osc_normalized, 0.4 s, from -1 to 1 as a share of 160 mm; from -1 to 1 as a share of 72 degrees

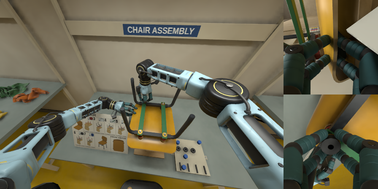R 546 24 1061, 0 0 -100, -84 -54 0, 9, tips 19 -12 131, 19 13 131, -19 13 131, -19 -14 131. L 511 87 979, -11 -98 -17, 10 16 -98, 1, tips 19 10 130, 19 -7 130, -19 -6 130, -19 11 130. Base. Camera 137 7 1503, 72 6 -70, 8 -100 0

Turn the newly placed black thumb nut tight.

[0.000, -0.001, 0.002, -0.001, 0.001, -0.396, 1.00, 0.001, 0.038, -0.018, 0.000, -0.050, -0.027, 0.000, -0.045, -0.027, 0.000, 0.051, -0.026, 0.000, 0.000, 0.000, 0.000, 0.000, 0.000, 1.00, 0.000, 0.000, 0.000, 0.000, 0.000, 0.000, 0.000, 0.000, 0.000, 0.000, 0.000, 0.000, 0.000, 0.000, 0.000]
